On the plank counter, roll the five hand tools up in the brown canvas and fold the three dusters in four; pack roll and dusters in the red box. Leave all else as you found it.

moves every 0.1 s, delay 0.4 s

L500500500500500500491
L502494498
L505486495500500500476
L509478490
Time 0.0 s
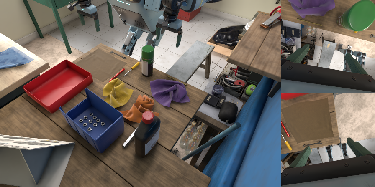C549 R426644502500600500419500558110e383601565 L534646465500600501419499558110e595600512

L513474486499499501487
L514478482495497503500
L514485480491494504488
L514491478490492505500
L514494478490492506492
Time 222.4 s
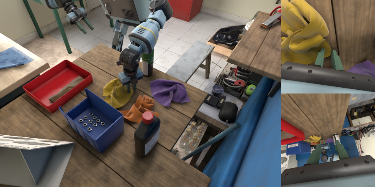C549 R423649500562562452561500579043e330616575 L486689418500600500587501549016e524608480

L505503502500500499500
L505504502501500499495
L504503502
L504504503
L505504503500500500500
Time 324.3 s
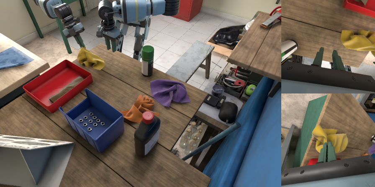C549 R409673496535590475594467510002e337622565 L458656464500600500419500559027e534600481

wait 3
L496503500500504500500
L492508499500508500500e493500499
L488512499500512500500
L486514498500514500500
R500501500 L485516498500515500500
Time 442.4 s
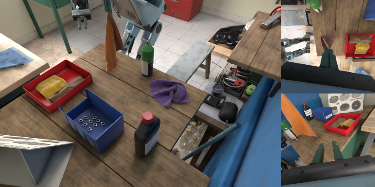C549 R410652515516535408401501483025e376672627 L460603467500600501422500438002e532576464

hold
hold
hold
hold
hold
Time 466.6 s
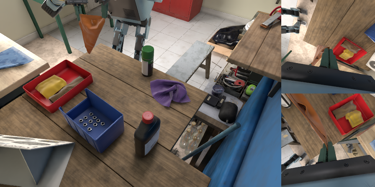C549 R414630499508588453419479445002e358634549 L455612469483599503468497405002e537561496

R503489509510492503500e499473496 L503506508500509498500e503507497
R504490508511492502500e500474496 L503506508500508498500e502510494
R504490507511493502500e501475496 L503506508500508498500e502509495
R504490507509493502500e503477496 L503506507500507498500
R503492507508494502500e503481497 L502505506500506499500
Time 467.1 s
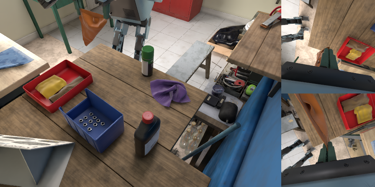C549 R415624504509596473429487431002e355619547 L456615473487599504453498412002e537562496

R502494505506496501500e501485499 L501504505500505499500
R501495503504497500500e500489500 L501503503500504499500
R500497502502498500500
L500500501
hold
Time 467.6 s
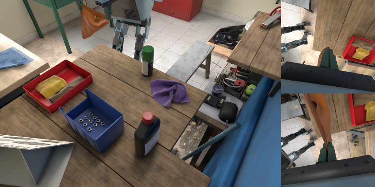C549 R417619508508599491438498421002e355606545 L458618477491599506442499418002e538565494

hold
hold
hold
hold
hold
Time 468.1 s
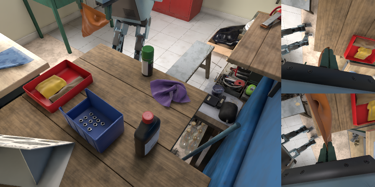C549 R417618509508599494440500420002e356603545 L458618478492599506440500420002e538566494

hold
hold
hold
hold
hold
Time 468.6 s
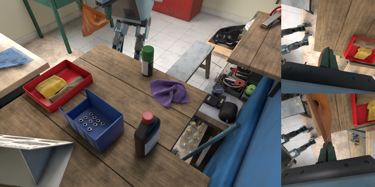C549 R417618509508599494440500420002e356603545 L458618478492599506440500420002e538566494

hold
hold
R500500500500500500509
hold
R500500500500500500509
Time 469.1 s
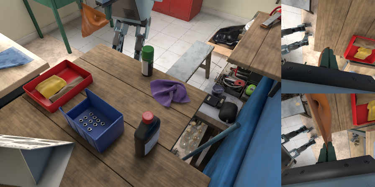C549 R417619509508599494440500420002e356603545 L458618478492599506440500420002e538566494

hold
hold
hold
hold
R499500501e498494502
R498500501e495492504
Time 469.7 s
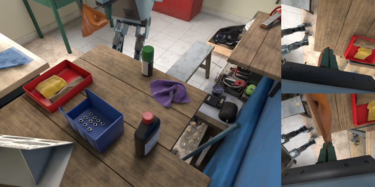C549 R417619509508599494440500420003e356603545 L458618478492599506440500420002e538566494

R498500501e495493504
R499500502e497493503
R498500502e496492504
R498500501e495491505
R498500501e495491505
R498499502e495492505
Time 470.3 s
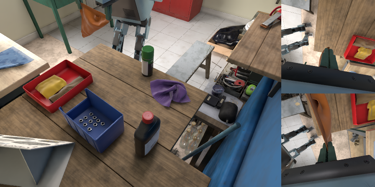C549 R416619509508599494440500420003e354601546 L458618478492599506440500420002e538566494

R498500502e495493505
R498500501e498493503
R498500501e497492504
Re498493503
hold
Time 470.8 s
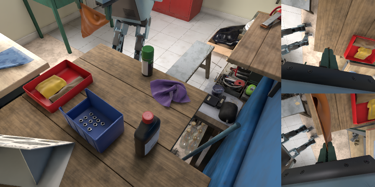C549 R415619510508599494440500420003e351597549 L458619478492599506440500420002e538566494

hold
hold
hold
hold
R499500501
Re498495503
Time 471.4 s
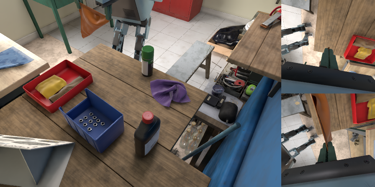C549 R415619510508599494440500420003e350594550 L458618478491599506440500420002e538566494

R498500501
R498500502e498491504
R498501502e496490506
R498499502e497491505
R498499502e496492505
R498501502e499493504
R498499501e499494503
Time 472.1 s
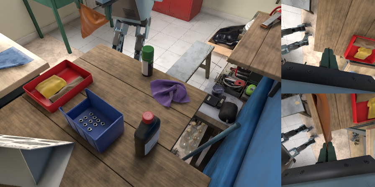C549 R414619511508599494440500420003e349592552 L458619478492599506440500420002e538566494

R498500501e498497503
R498500501
hold
hold
hold
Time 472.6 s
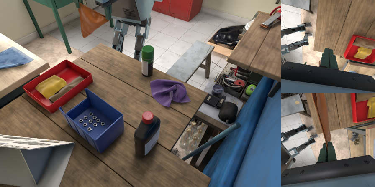C549 R413619512508599494440500420003e347588554 L458618478491599506440500420002e538565494

hold
hold
hold
hold
hold
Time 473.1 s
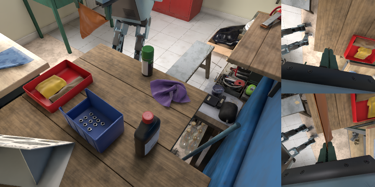C549 R413619512508599494440500420003e347587555 L458618478491599506440500420002e538566494

hold
R499500501
R498500501
R497500502
hold
R498500502
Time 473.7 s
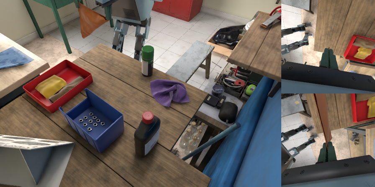C549 R413619512508599494440500420003e347587555 L458618478491599506440500420002e538566494

R498500502
R498500502
hold
hold
hold
